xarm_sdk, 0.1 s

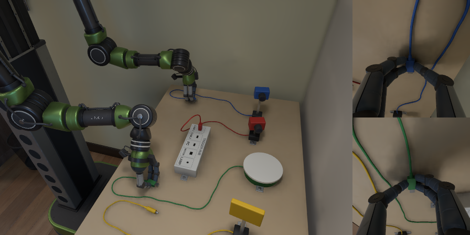R 499 -180 17, 12 0 -99, 5 100 1, 12, tips 0 -14 144, 12 16 146, -12 15 146. L 503 324 19, 13 -4 -99, 4 100 -3, 12, tips 0 12 143, 12 -18 145, -12 -16 146. Base. Camera 778 -610 705, -28 72 -64, 94 32 -5
right.set_servo_cartesian([499.2, -180.2, 17.2, 179.7, 6.9, 177.1])
right.set_gripper_position(79)
right.move_thumb(0.0, -13.5, 144.0)
right.move_index(11.5, 15.7, 145.6)
right.move_middle(-11.5, 14.8, 146.4)
left.set_servo_cartesian([502.6, 323.8, 18.8, -178.1, 7.4, 177.8])
left.set_gripper_position(79)
left.move_thumb(0.0, 12.2, 143.4)
left.move_index(11.5, -17.8, 145.2)
left.move_middle(-11.5, -15.5, 146.3)
base.move(0.0, 0.0, 0.0)

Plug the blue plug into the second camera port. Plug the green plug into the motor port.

right.set_servo_cartesian([498.6, -181.1, 15.1, 179.9, 6.9, 177.1])
right.set_gripper_position(0)
right.move_thumb(0.0, 9.7, 131.7)
right.move_index(11.5, -4.8, 137.1)
right.move_middle(-11.5, -6.9, 136.6)
left.set_servo_cartesian([499.2, 318.8, 39.6, -169.6, 9.2, 187.1])
left.set_gripper_position(0)
left.move_thumb(0.0, -6.4, 134.3)
left.move_index(11.5, -1.4, 139.2)
left.move_middle(-11.5, 6.7, 136.3)
base.move(-0.2, 0.0, 0.0)
